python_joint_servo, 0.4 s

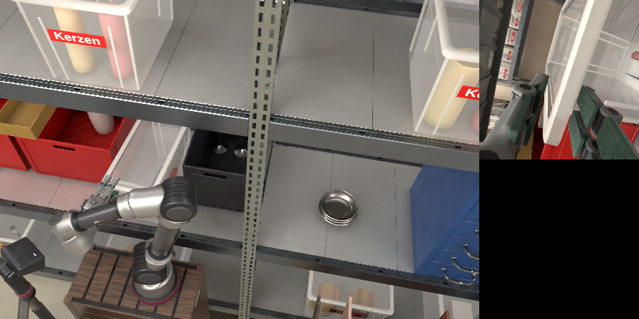R joints -106 -24 138 104 -106 26, 434 86 301, 99 -7 -12, -12 1 -99, 36. Camera -394 -506 1626, 61 10 -78, 19 -98 2
arm.servo_j([-1.851, -0.427, 2.401, 1.822, -1.844, 0.458])
arm.gripper.move(0.036)

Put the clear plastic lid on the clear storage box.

arm.servo_j([-1.806, -0.538, 2.263, 2.035, -1.784, 0.275])
